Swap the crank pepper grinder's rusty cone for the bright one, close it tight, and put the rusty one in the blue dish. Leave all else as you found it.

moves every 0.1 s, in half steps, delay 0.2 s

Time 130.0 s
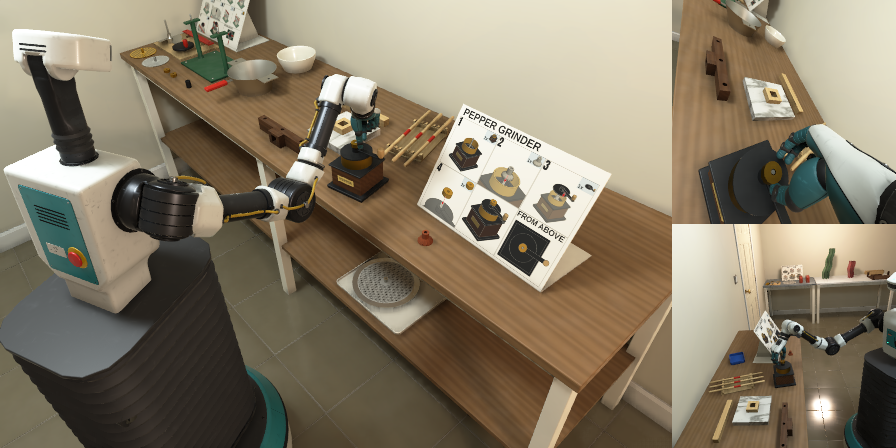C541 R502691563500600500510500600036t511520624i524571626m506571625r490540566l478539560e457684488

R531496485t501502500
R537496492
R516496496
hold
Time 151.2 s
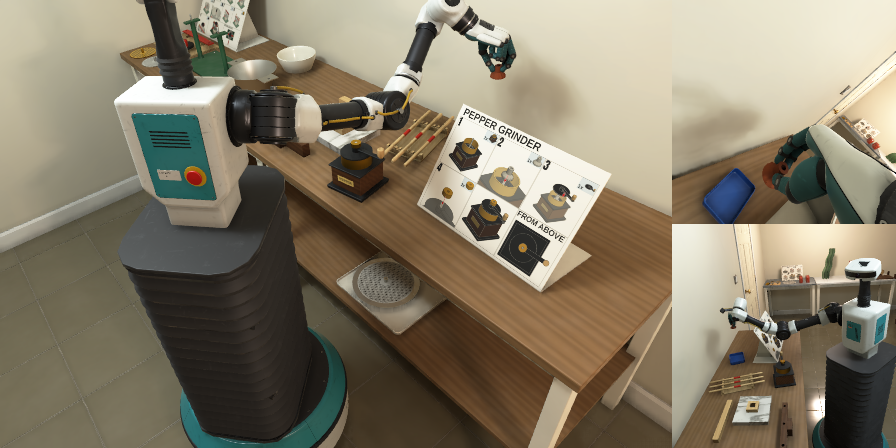C541 R597648574523597497593477472010t515534624i524560625m506560625r489543556l478542551e518654534

R514592499498502500500
R512592497498502500500
R512590497498502500500
R510592497498502502500
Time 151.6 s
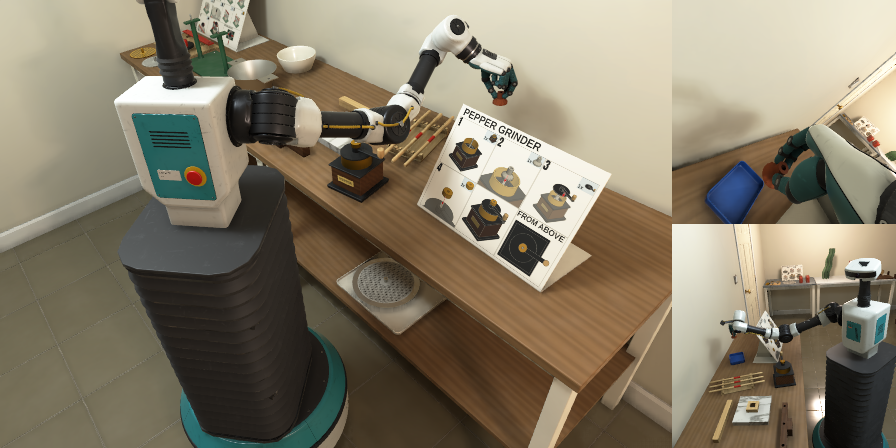C541 R601670574522597494593477471010t515534624i524560625m506560625r489543556l478542551e518661530

R508592497498502502500
R504592496496502500500
R504588496496502500500
R502576496
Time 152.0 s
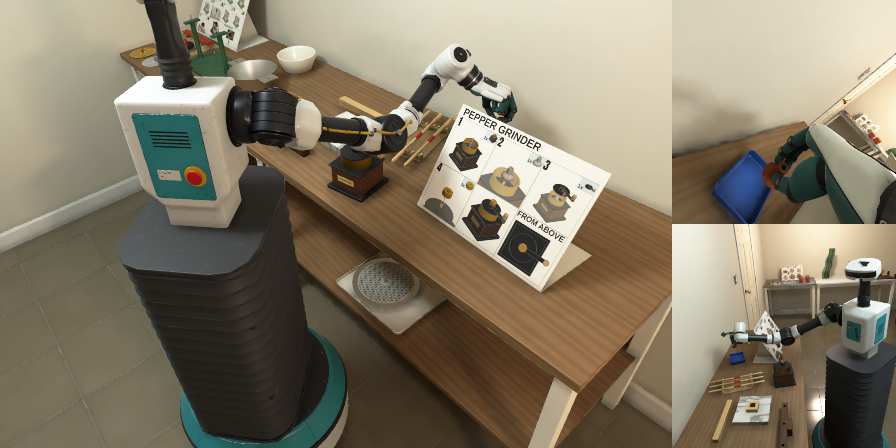C541 R604690573520598492593478470010t515534624i524560625m507560625r489543556l478542551e516667527

R500556496
R498530496
R498508496
R498496498500500500500
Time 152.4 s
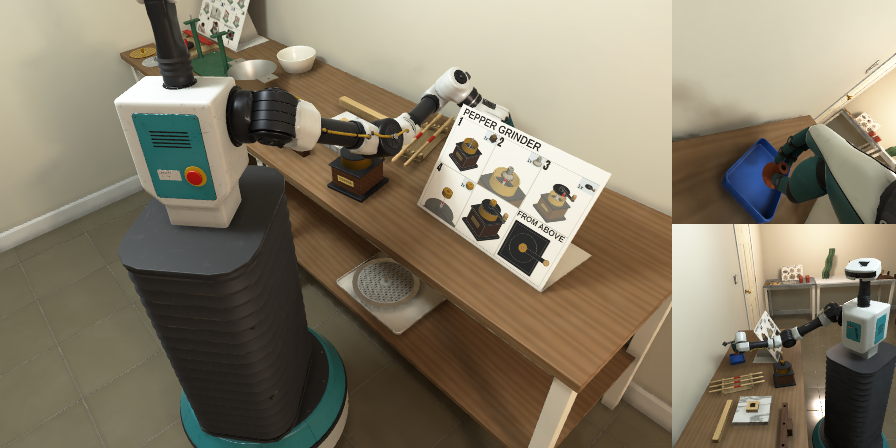C541 R604704573520597490593478470010t515534624i524560625m506560625r489543556l478542551e514669528

hold
R496494498
hold
hold
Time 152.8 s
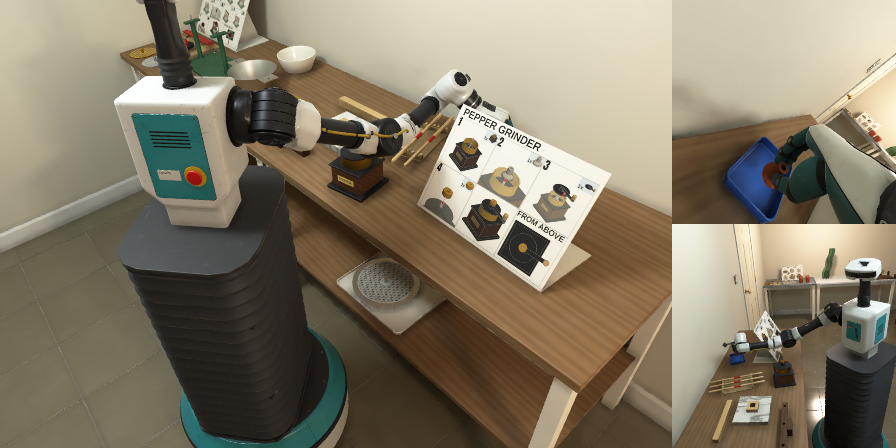C541 R605705573520598490593478469010t515534624i524560625m506560625r489543556l478542551e513669528

hold
hold
R496494496
hold
R498494496
Rt499510497i499495499m500494497
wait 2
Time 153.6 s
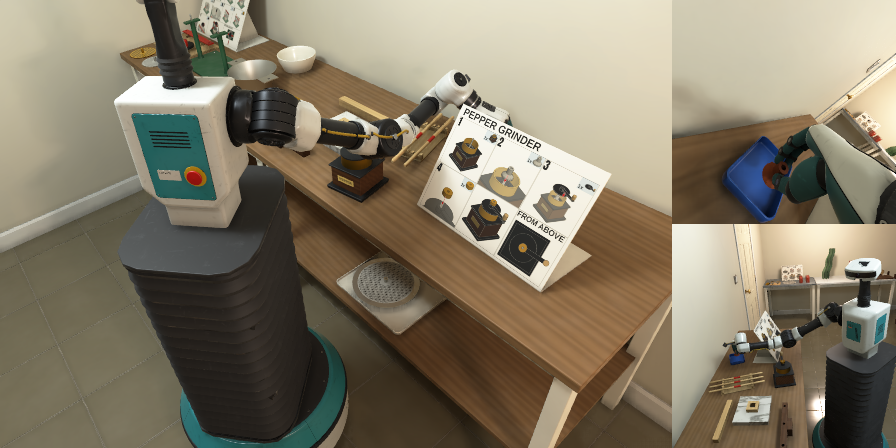C541 R604706573520598490593478469010t515534624i524560625m506560625r489543556l478542551e513670528

R498514496
R497534494
R497548492
R499546494
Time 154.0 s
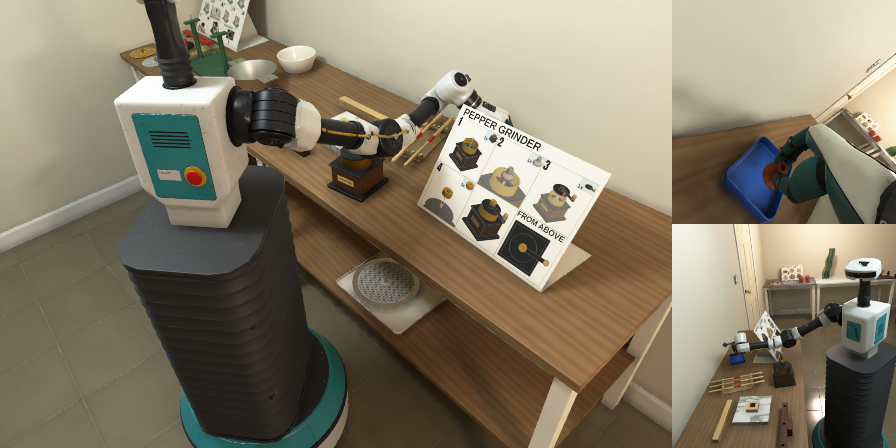C541 R605706573520598490593478469010t515534624i524560625m507560624r489543556l478542551e513670528

R499538494
R498526496
R498516496
R498510496
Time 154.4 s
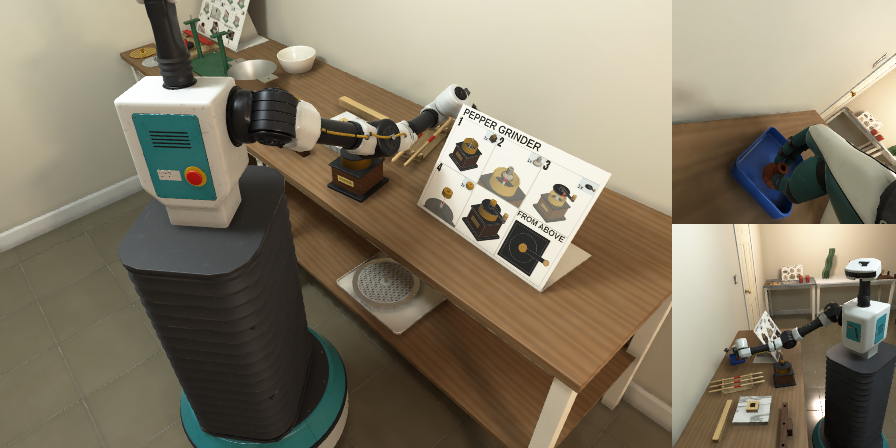C541 R605717572520598490593478470010t514534624i524560625m507560624r489543556l478542551e512670529

R498504496
hold
hold
Rt501508498i499497499m499496499
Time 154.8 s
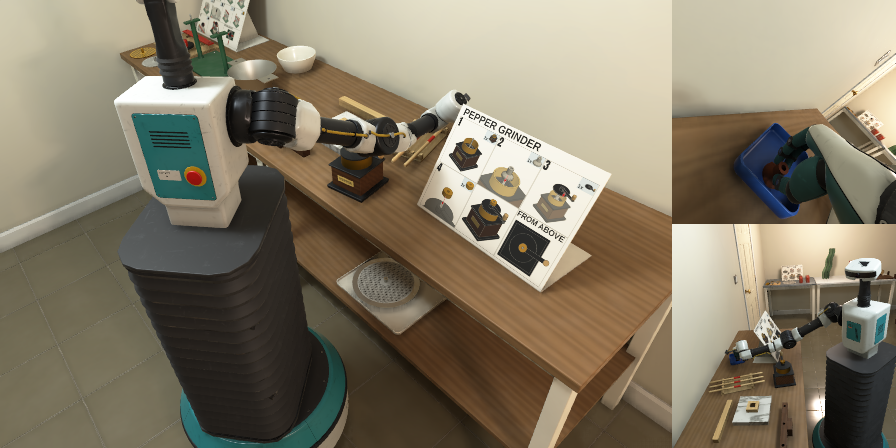C541 R606720571520597490593478469010t514534624i524560625m507560624r489543556l478542551e511670530

R496494496t500503500i500499500m500499500
Rt500499500i500501500m500501500
R496490496t500497500i500503500m501503500
R496476498t500495499i500505499m500505499
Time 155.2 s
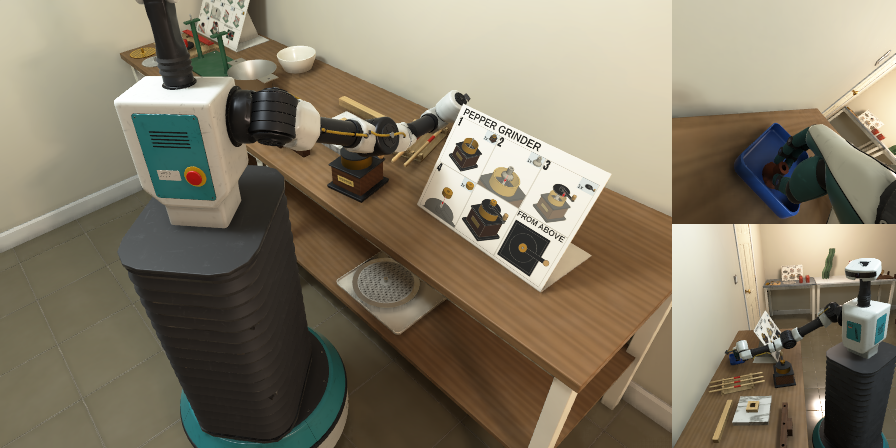C541 R605720572520598490593478469011t514534624i524560626m506561625r489543556l478542551e511670530

R496458498t500489500i500511500m500511500r500498503l501498503
R496442498t501491500i500508500m500509500r500499503l501497504
R494430499m500504500r500498507l500499504
R486412501r500500504l500499503
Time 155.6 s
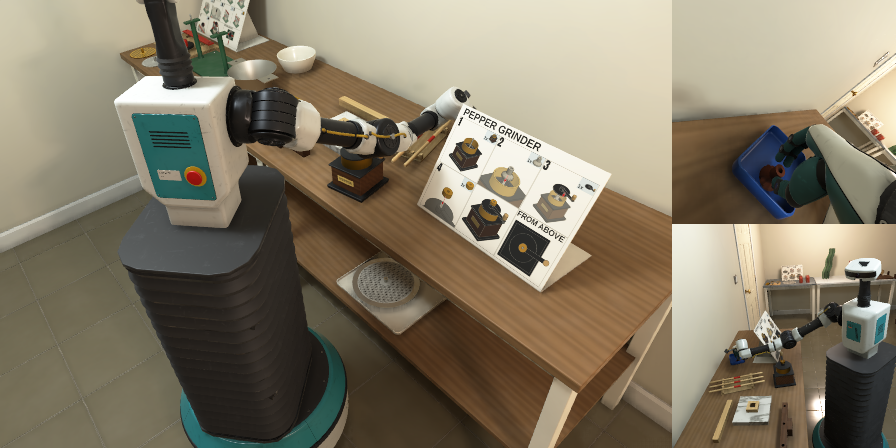C541 R605717572520598490593478469024t514528624i524567625m507567625r490542557l478542551e512670529

R476396504r500500502
R467390507r500500502l501500502
R459390508l501500502
R451392511r500500502
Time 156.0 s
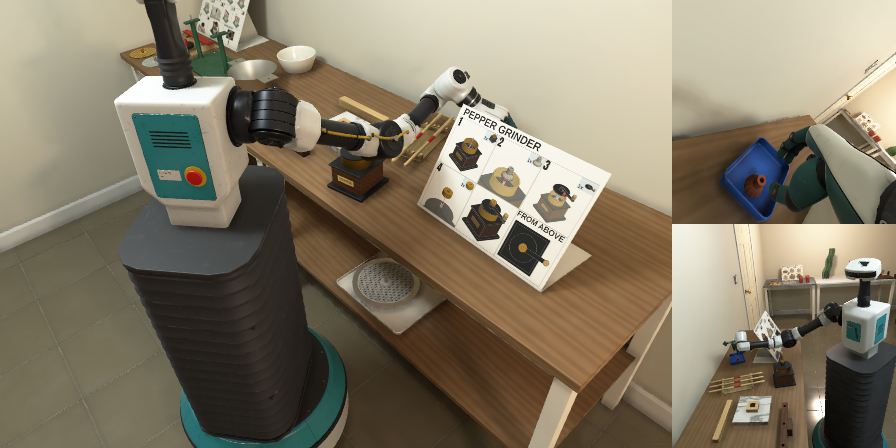C541 R604703572520597490593478469034t515522624i524571625m507571625r490541562l478540556e514670527

R451398511t500501500r500500502l500500502
R457410508
R466430505r500499501
R480460502
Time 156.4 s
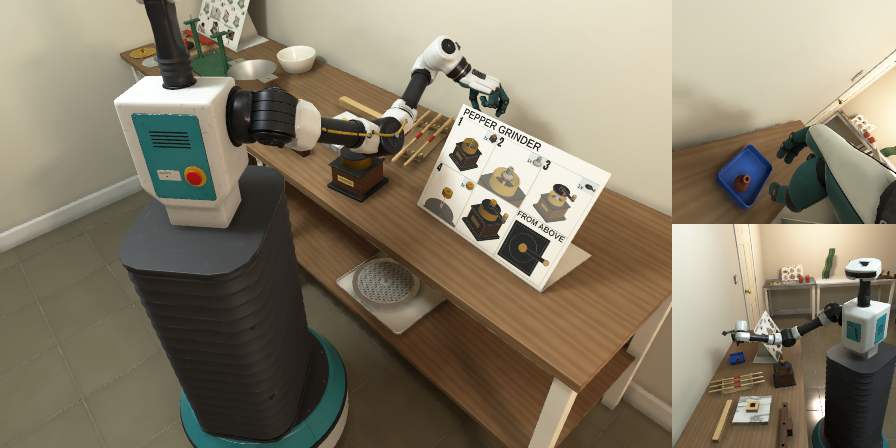C541 R594679575520597490593478470034t515522624i524571625m507571625r490541565l479539558e514668528

R490482501
hold
hold
hold
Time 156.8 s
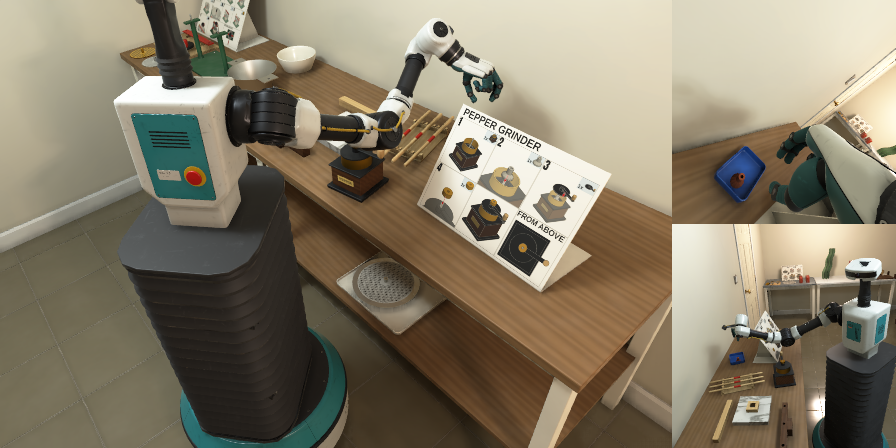C541 R590670576520597490593478469033t515523624i524571625m507571625r490540566l478539559e514666531

hold
hold
R498498500
hold
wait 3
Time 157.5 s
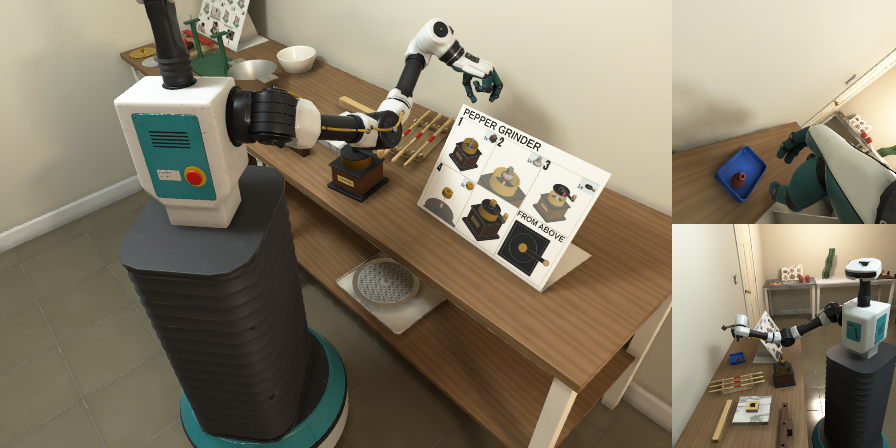C541 R590671576520598490593478470033t515523624i524571625m507571625r490540566l478539559e513666532

hold
hold
hold
hold
